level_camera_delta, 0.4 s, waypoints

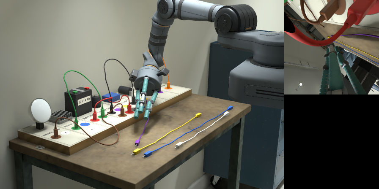R 3 512 1452, -15 45 -88, 8 89 45, 24. Base. Camera 585, 0 29 96, 100 -1 0

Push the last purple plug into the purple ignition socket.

R492539423500500500500 B500500500
